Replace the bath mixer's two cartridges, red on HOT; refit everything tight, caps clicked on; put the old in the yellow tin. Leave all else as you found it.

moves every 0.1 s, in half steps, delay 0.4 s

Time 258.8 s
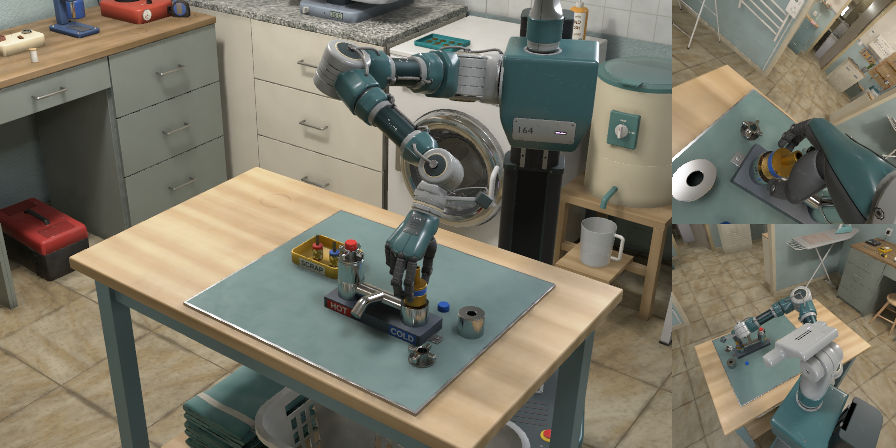C528 R533720610500600501459500409049t515515624i524579626m507579626r490540566l479539560e497642696

R501496498498430499500
R500498500498432499500e487548509
R502498501498432499500e488572501
R502500505498424499500
R502500505498416499500
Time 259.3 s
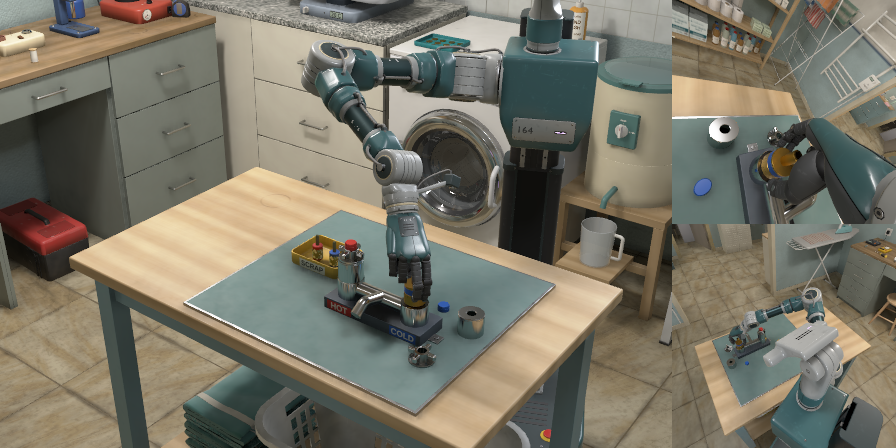C528 R533719610500600501527501404049t515515624i524579626m507579626r490540566l479539560e492645704

R503498504498408499500
R504498502498398499500
R504498502497390501500
R504500502497386501500e563516408
R504500502499386502500
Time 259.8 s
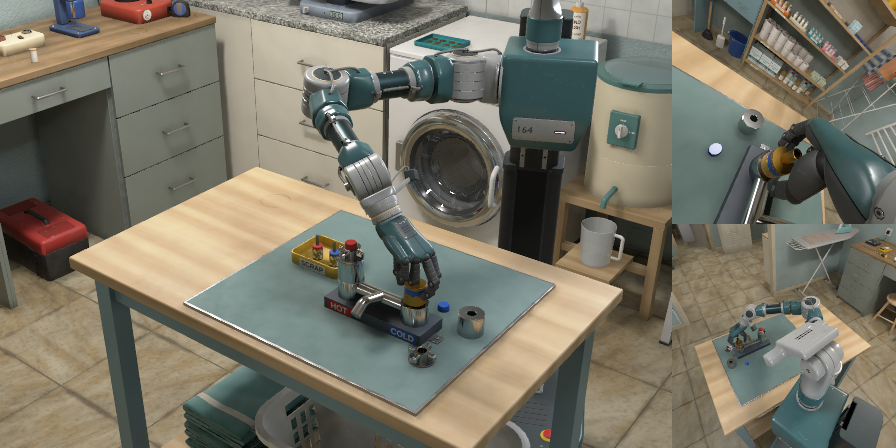C528 R532719610500600500581500441049t515515624i524579626m507579626r490540566l479539560e492659700

R504500502499386502500
R502500501499384502500t500505500i499494500m500495500
R501498503499384502500e600492414
R501498503499390502500t500505500i500493500m500494500
R501496503498402504500t500504500i500493500m500494500
